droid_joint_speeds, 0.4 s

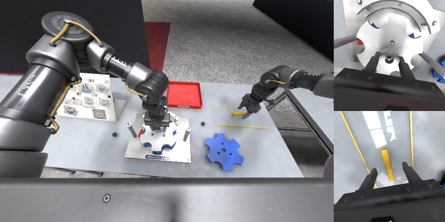R joints 93 50 -122 76 -61 9 32, 540 -492 42, 0 0 -100, -100 8 0, 70. L joints 102 2 -113 119 -64 -1 20, 384 41 118, 0 0 -100, -8 -100 0, 51. Torso joints 786. Base. Head 0 54. Camera 124 -1 640, 58 0 -81, 0 -100 0

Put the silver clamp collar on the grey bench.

[0.38, 0.09, 0.14, 0.60, -0.39, -0.06, 0.13, 0.36, 0.28, 0.24, 0.18, 0.22, -0.08, 0.28, 0.01, 0.62, -0.001, 0.000, 0.000, 0.000, 0.00, 0.00]
